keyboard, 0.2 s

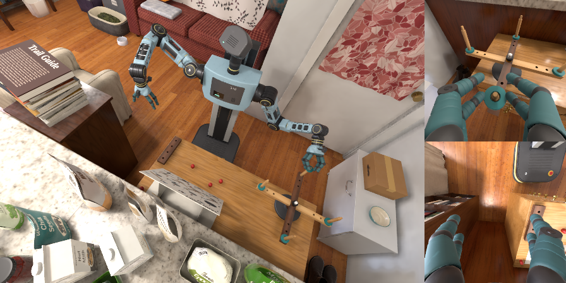R -291 899 814, 0 100 0, 94 0 -35, 112, tips 19 -66 131, 19 66 131, -19 66 131, -19 -66 131. L 681 942 454, -13 56 -82, -99 0 15, 34, tips 19 25 131, 19 -25 131, -19 -26 131, -19 26 131. Base. Camera 1831, 10 84 53, 99 -12 0

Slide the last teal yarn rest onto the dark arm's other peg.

L> a1 f20 x1
